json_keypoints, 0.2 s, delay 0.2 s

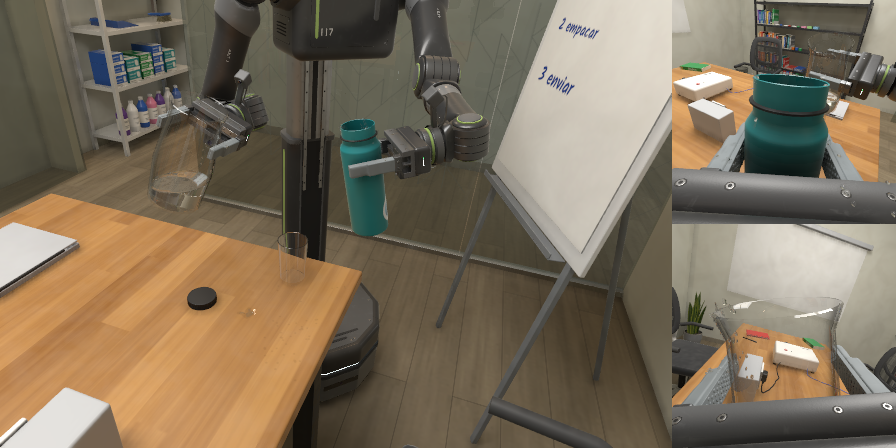R 409 -452 385, 68 -73 6, -70 -62 36, 99. L 575 -217 374, -27 -94 -20, -96 28 -2, 67. Camera 1181 -563 665, -76 41 -51, 44 90 6
{"right": {"points": [327.1, -364.3, 378.4, 449.9, -415.4, 364.1, 367.2, -488.8, 406.7]}, "left": {"points": [608.0, -103.7, 398.1, 533.8, -204.4, 373.1, 617.0, -228.8, 375.1]}}

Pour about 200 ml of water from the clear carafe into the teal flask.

{"right": {"points": [284.0, -403.3, 318.9, 395.9, -472.8, 315.9, 306.3, -532.7, 329.6]}, "left": {"points": [608.4, -77.8, 356.6, 555.6, -190.5, 337.0, 631.6, -200.5, 339.9]}}
